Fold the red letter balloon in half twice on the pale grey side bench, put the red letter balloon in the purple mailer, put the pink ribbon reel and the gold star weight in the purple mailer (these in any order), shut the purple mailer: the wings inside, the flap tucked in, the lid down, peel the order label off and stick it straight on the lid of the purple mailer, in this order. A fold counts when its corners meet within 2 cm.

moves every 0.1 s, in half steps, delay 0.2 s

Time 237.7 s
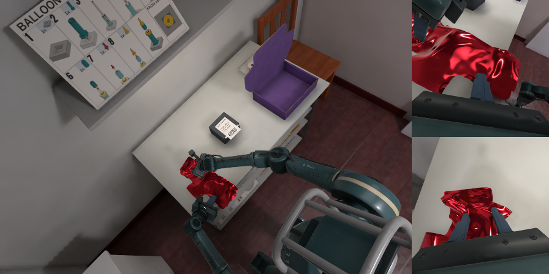C562 R425809359447581525543500590050e527743342 L449811319533566567590500456000e476785223

R530438470
R537438465
R541438458
R545438455
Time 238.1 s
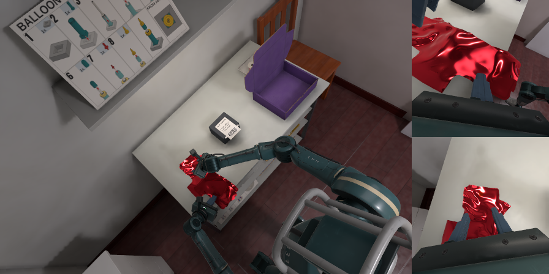C562 R430796354447581525543500590050e534739352 L449811319533566567590500456000e476785223

R537450463e521480524
R527466472e513484515
R513484487e504490507
R504494495
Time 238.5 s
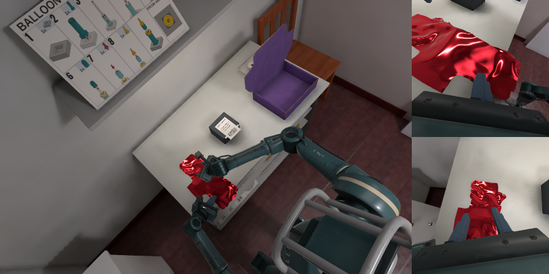C562 R439784346447581526543500590050e539735357 L449811319533566567590501456000e476785223

hold
hold
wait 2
R498506516501502502489 L502502499
R498514533501502502467 L502494499
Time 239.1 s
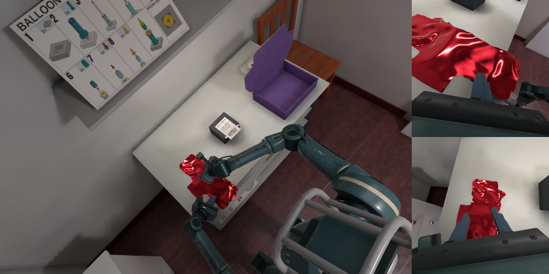C562 R440783345447581525543500590050e540735358 L449811319533566567590500456000e476784222

R499524552501500502500 L499484498
R499528563502500503463 L497474499
R498530569502500503500 L496474505
R498530564501500504500 L495476518502498499500
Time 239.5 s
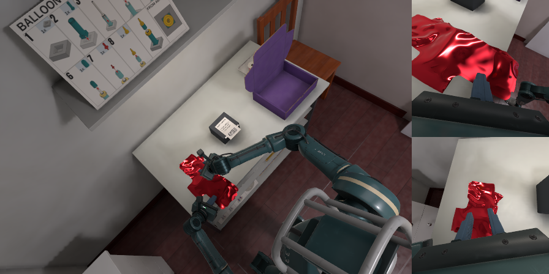C562 R440786353446580526543499590024e542737359 L449808319533567567590500456000e475784223

R498534557501500504500 L496482544503494498500
R496538548502500503500 L496488565506490498500
R496538544502500503500 L495490578506488498500
R495536539502500503500 L496492575506488498500
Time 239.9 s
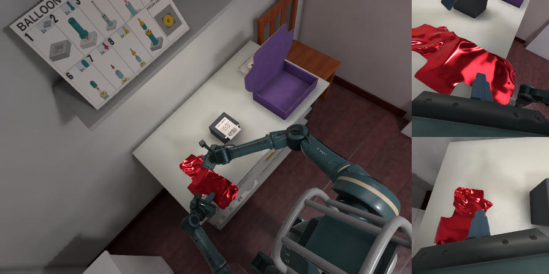C562 R439793366444578527543500590000e544739359 L448804325531565569591500458000e474783229

R496530534 L497492563506490498500
R498522523501500502500 L497496546503492498500
R500512510 L500508532502494499500
R499504503 L503522522
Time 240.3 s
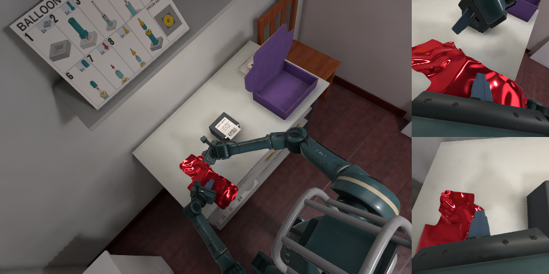C562 R438800374443577528543500590000e543742357 L447802340527562574594500465000e475780239

L503530519
L502530518
L505530518
L505528518
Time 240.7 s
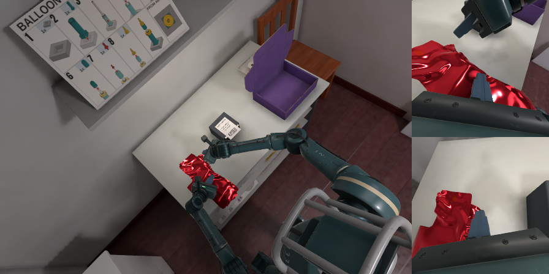C562 R438801374442577528543500590000e543742357 L448807345526562574594500467000e475778242

L502518511
hold
hold
hold
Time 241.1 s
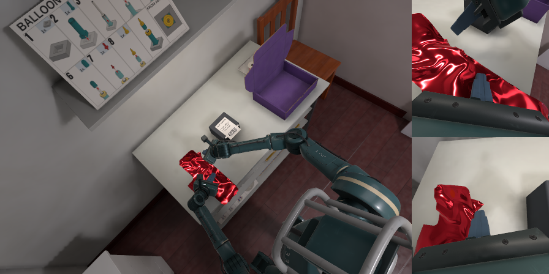C562 R438801374442577528543500590000e543742357 L448811348526561575594500467000e476778244

hold
hold
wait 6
R498500501e501496504 L499506498e496508498
Re503502508 Le496516498
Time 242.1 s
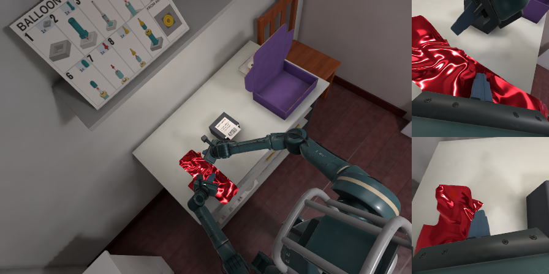C562 R438801374442577528543500590000e543742357 L448811348526561575594500467000e476778244

R500498500e503508508 Le496522498
Re506512508 L501506497e496524498
Re506516508 Le496530498
Re504520509 Le496534501
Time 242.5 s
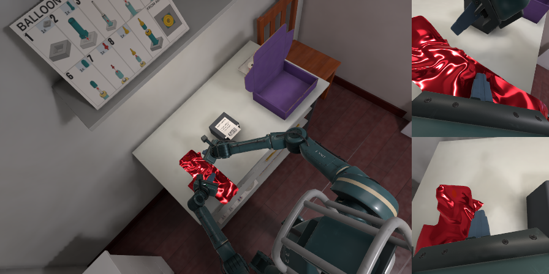C562 R438801374442577528543500590000e543743358 L448811348526561575594500467000e475782244

Re504522509 Le496536501
Re504522509 Le494538502
Re504524509 Le493538504
Re503524508 Le493538504
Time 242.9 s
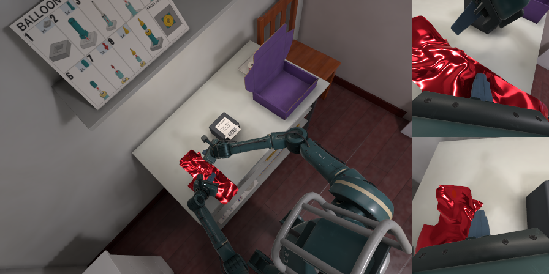C562 R438801374442577528543500590000e544748360 L448811348526561575595501467000e474789244

Re503522508 Le493536504
Re503520508 Le493534504
Re502520506 Le493530504
R500502500e502518503 L501508497e495526503
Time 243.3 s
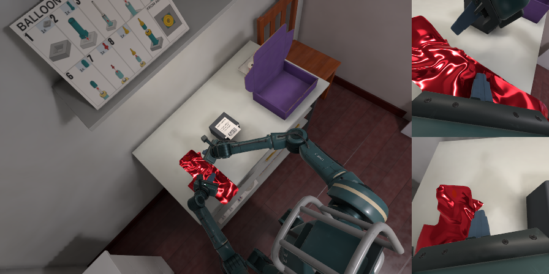C562 R438801374442577528543499590000e545753362 L448810348526561575595501467000e472797245

Re502514503 Le495520503
Re501510502 Le497516502
hold
R500502500
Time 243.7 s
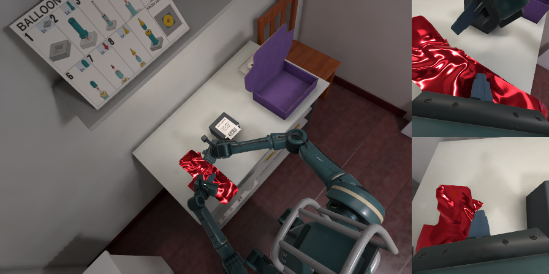C562 R438801374442577528543499590000e545756363 L448810348526561575595501467000e471801246

hold
hold
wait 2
R489508505501504502500
R477514508501510502500
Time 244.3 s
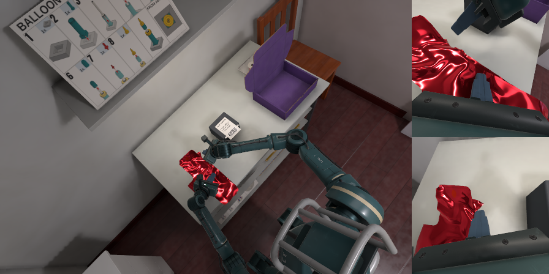C562 R438801374442577528543499590000e545756363 L448810348526561575595501467000e471802246

R465520512501516504500
R461524517502520506500
R467530515502518503500
R477532508501512502500
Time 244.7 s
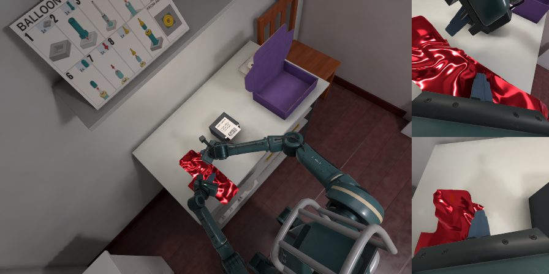C562 R433804376443575533551500586000e538758358 L448810348526561575595501467000e471802246

R483530504
R488530503
R483520504500494500500
R483508507500484500500
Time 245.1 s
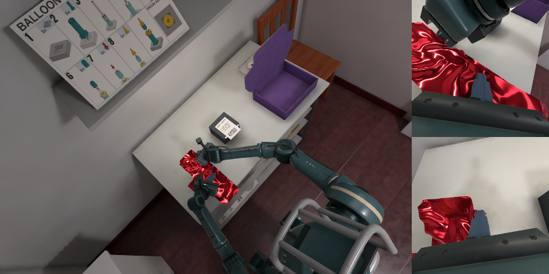C562 R428811378445574538557500582000e532761353 L448810348526561575595501467000e471802246

R480508509500480500500
R480508509500478500500
R480508509499478498500
R481508511499478498500
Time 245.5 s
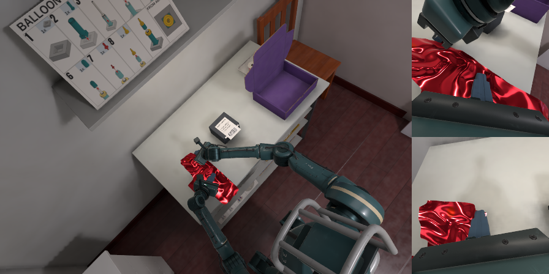C562 R424811379440574532548500588000e530761350 L448810348526561575595501467000e471802246

R481508511500478500500
R481508511502480499500
R488508508502488499500
R495508503
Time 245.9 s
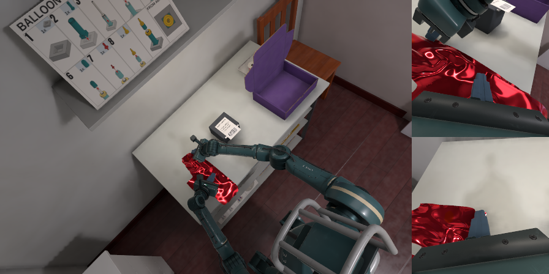C562 R420811381436574522533501594000e525760345 L448810348525561575595501467000e471802246

hold
R499508503499500498500
hold
hold
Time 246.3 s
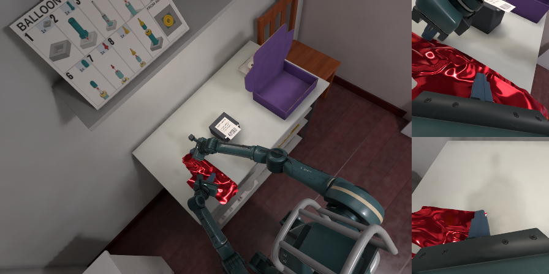C562 R419811381436574520530500596000e523759344 L448810348525561575595501467000e471802246

hold
hold
R507500503
R511494505500502500500
R512486504
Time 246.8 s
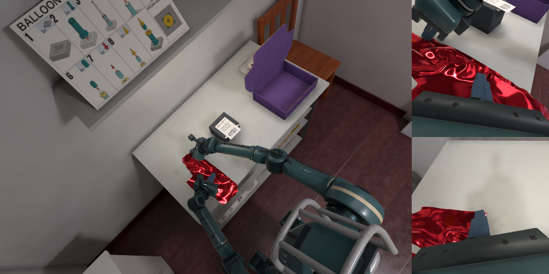C562 R419811381436574520529500596000e524759345 L448810348525561575595501467000e471802246

R513484501500502500500
R517484500 L501504497
R524482500499502498500 L499498496
R535476498499502498500 L499490496
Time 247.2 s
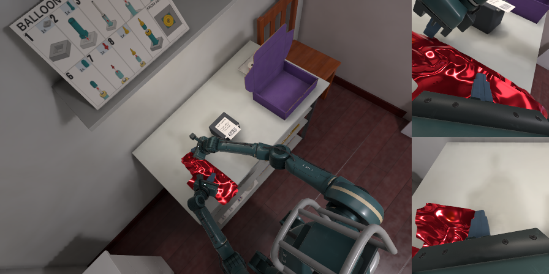C562 R422809382436574521531500595000e529759350 L448810348526561575594500467000e471802246

R547470497499502498500e555486550 L497480495
R549474491 L492470491497502499500
R545478484498500497500 L484466487
R538484474499496496500 L474460484496500501500
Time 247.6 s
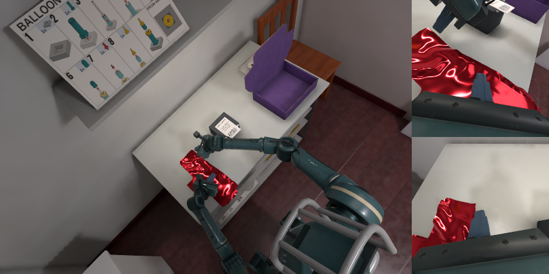C562 R430803382437575521532500595000e540757359 L448808347526562574594500467000e470801247

R531488471 L470460481
R526492475499496498500 L474464484497500502500
R519494482 L481474486
R510498490499498498500 L490488492
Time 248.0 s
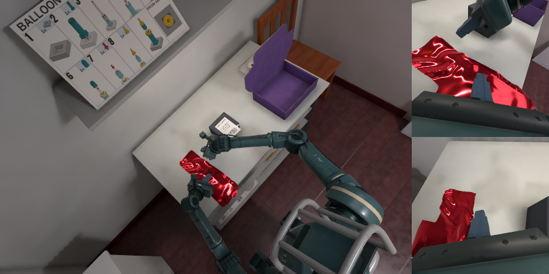C562 R437800376438576520531500595000e547757364 L443799343526564573594499467000e465798248

L496496498
hold
hold
hold
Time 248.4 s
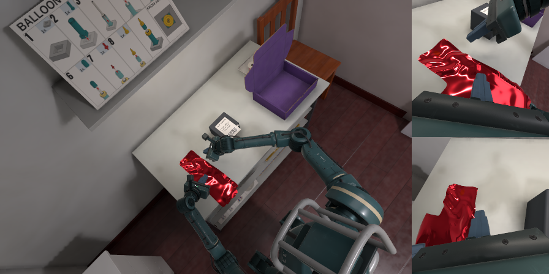C562 R440799375439577519530500596000e548757365 L441797342526565572594500467000e464797248

R499496498 L500498500
R500486500e500484500 L500486500e497484499
R500470500e500468500 L500470500e497466499
R500454500e500454500 L500456500e498454501
R500448500e500452500 L502450499e498452504
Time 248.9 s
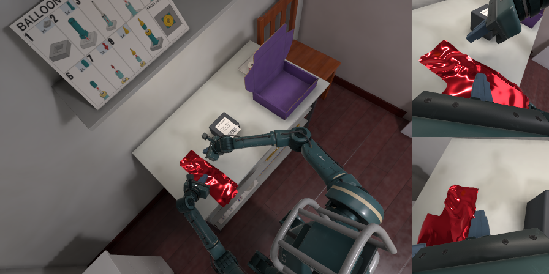C562 R439796375438577519529500596000e548753365 L441793342526565572594500467000e463794248

R500448500e500452500 L500446500e498452504
R500450500e500454500 L500448500e498452504
R500456500e500456500 L500458500e498456501
R498458501e500458500 L500460500e500458500
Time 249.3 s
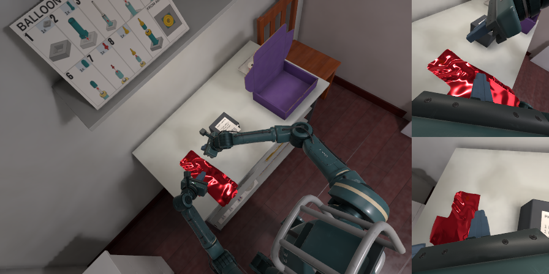C562 R439785374438577519529500596000e548743365 L441782342526565572594500467000e463784248

R500460500e500460500 L500462500e500458500
R500460500e500458500 L500458500e500456500
R500462500e500458500 L500460500e500456500
R500470500e500462500 L500470500e503460498
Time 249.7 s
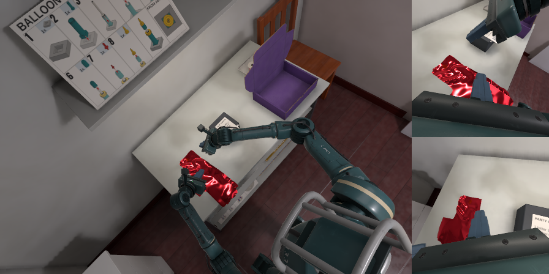C562 R439776374438577519529500596000e548734365 L441773342526565572594500467000e463774248

R500484500e500476500 L500486500e503476498
hold
L500500500
hold
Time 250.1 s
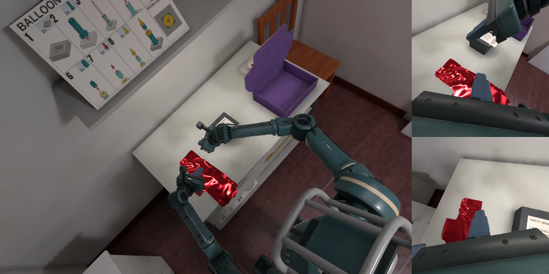C562 R439772375438577519530500596000e548729364 L441770342526565572594500467000e464769247

hold
R513502484508494502510 L501502487502498499500
R529510464518488502500 L504508473503496498500
R549518440529480504500 L506512459504496499500
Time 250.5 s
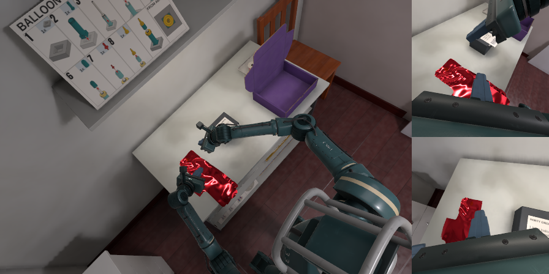C562 R440772374438576520528498596003e549729365 L441769341525564572594500467000e464770247

R560520428535474505505 L507512454506494498500
R564522420539470505500 L506516445506492498500
R567524416541470504507 L507518439508492497500
R565526415541470506500e546524503 L508520437508494497500
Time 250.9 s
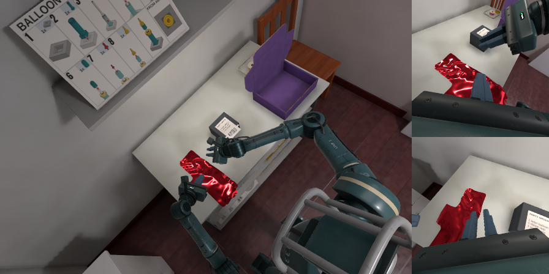C562 R452776359431568526511475596015e561733368 L442772332522561576596500472000e468777238

R561526415541470506508 L510520436506494498500
R559528416542470505500 L510520436504496499500
R560530414544468504510 L510520436504496499500
R557532413545468506500e521536488 L508522437503496498500
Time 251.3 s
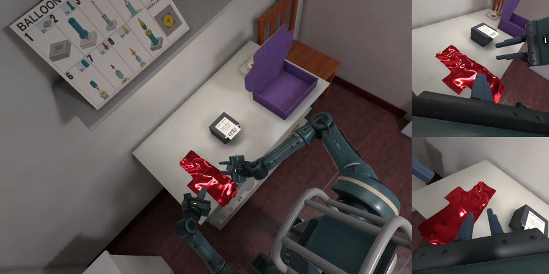C562 R466781342422556528493447585030e570739368 L444776318520557580597500476000e475784225

R554534413546468507516e513536487 L510522436503496498500
R547538413546466507500 L508520437504496499500
R540546413548464506519 L510520436
R517558421546466507500 L508518441
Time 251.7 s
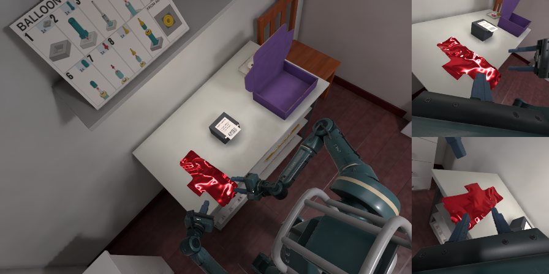C562 R478789323413543525479422559055e573747365 L447781304517554582598500479000e483788212

R493568437543470507500e468542471 L507518449502500499500
R474558465529478504500e463526477 L505514461
R466542489516488502500e469512487 L505512468
R477522501 L502506482
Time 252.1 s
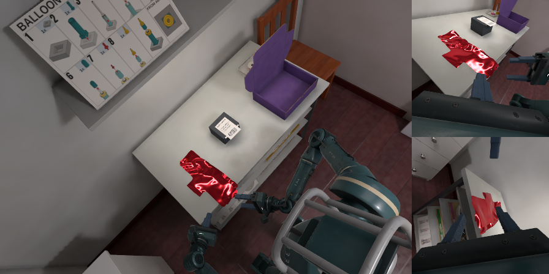C562 R478801310407532517473408529068e568756359 L448784293517553583598500480000e489789202

R492508503502498499500
hold
L500500500
R500502500
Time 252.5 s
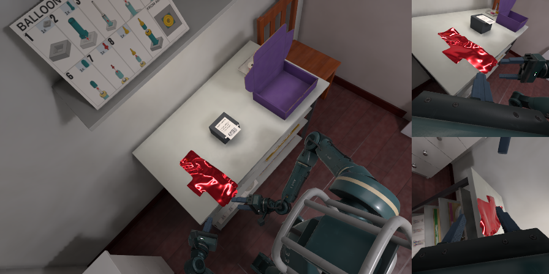C562 R475804310406532515473407525068e566756358 L449785291517553583598500480000e490788200

R498520501503500505500 L500500500500498500500
R498538501508500509500 L500500500
R498550501510500510500
R499546503510500510500
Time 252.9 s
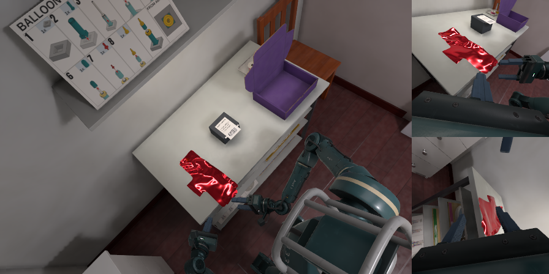C562 R475808310405528516475406523068e566759356 L449785291517553583598500480000e491789200

R500530500
hold
hold
hold
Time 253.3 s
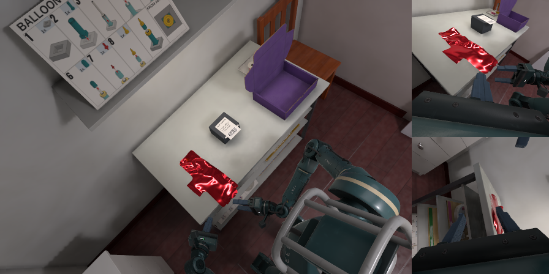C562 R475814310404523517480404519068e566763353 L449785291517553583598500480000e491789200

R503486498499500498488e496490508 L485500513497502499500
R505472497498500497468 L470500530496504501500
R510458500499500491500 L453502549492504503500
R514450510503498486471 L448504562489504502500
R516452528506494477500 L462508572492506503500
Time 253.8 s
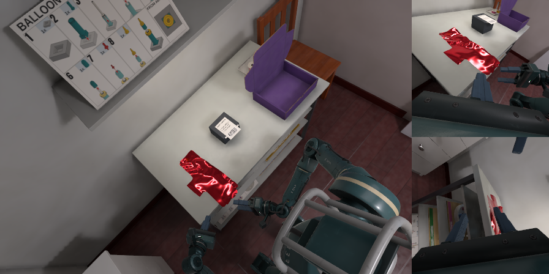C562 R476811310405525517478404520049e566760356 L444785295518555582598500479000e483788206

R518460544510492469478e510420551 L483512579494506502500
R511468553511492466500 L504518582497506502500
R503476554509492467491 L517520585498506501500
R486490558503494469500 L522522586498506501500
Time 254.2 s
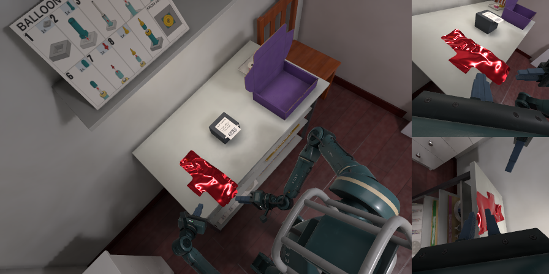C562 R479801316410541515460409513014e569745365 L438787310521560578597500474000e474784219

R469500562500494471500 L524520585498506501500
R457506565498496472500 L524522585498506501500
R455508562496496473492e453428505 L522522582498506501500
R463508549495498479500 L519518567498504501500
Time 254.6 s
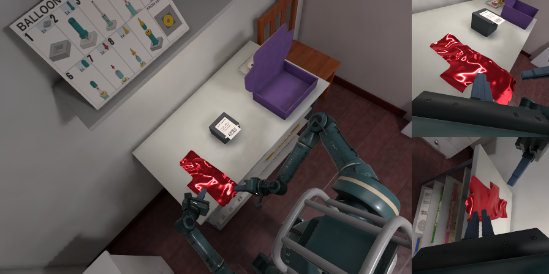C562 R475800329421560512441420508008e565730370 L442792328524561576595500470000e473781233

R473504538497500485500 L514512549
R488504518499500491500 L507506524500500500500
R494500506 L503502508
hold
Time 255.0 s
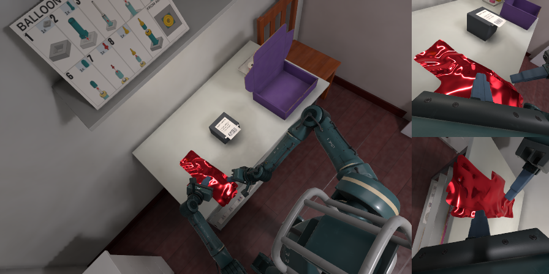C562 R468801338429570509431429509000e558721370 L445795341526562574594500467000e473778241

hold
R501506502 L502510506
R501514504 L505522511
R500522507 L508536519
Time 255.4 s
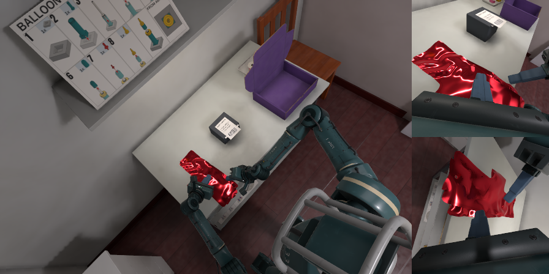C562 R467801338430571509430429509000e558721370 L445796341526562574594500467000e473778241

R500528510 L509546520
R500528507 L508544519
R499528503 L507540514
R497526499 L504536509
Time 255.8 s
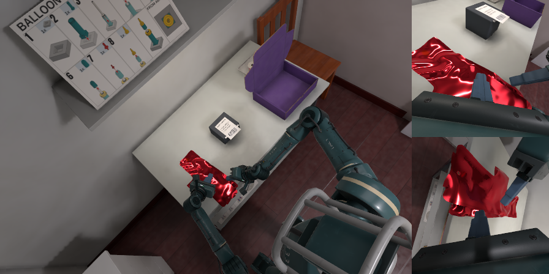C562 R467806340430571509430429509000e558725369 L447804345526562574594500467000e475778243

R499526498 L502532503
R501514494500502500500 L503520501
R507508488499506498500 L505508497
R507508486499506498500 L506506494
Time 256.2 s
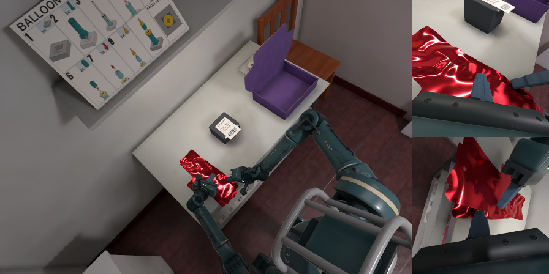C562 R467811340429570509430429509000e558729368 L448810347526561574594500467000e476778244

R509508484499506498500 L506506494
R512508485499506498500 L506506494
R512508485499506498500 L506506494
R510508483499506498500 L504506492
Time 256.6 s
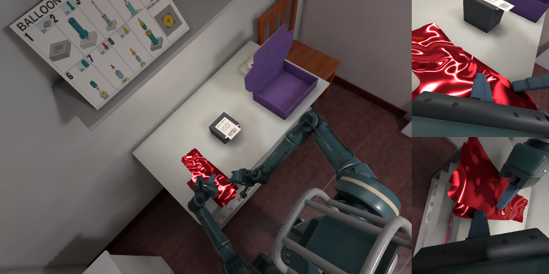C562 R468811337430570512431429512000e558731368 L449811346526561575594500467000e477779243

R510508483 L503506493
R509508489501502497500
L499506498
R507508496498500497500
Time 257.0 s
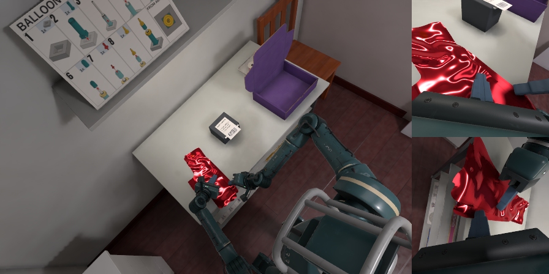C562 R469811335430570515432428514000e557733367 L450811345526561575594500467000e478780242

hold
hold
hold
hold
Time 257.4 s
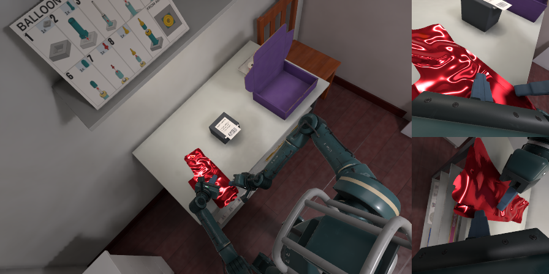C562 R470811335430570515432428515000e557733367 L450811345526561575594500467000e478780242

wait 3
R506508498499496496500 L496506501498494501500
R509508499499492496500 L493506504498486501500
R510508500499490498500 L493506507498482501500
R511508502499490498500 L494506506497482499500
R511508502498492497500 L494506506499482498500
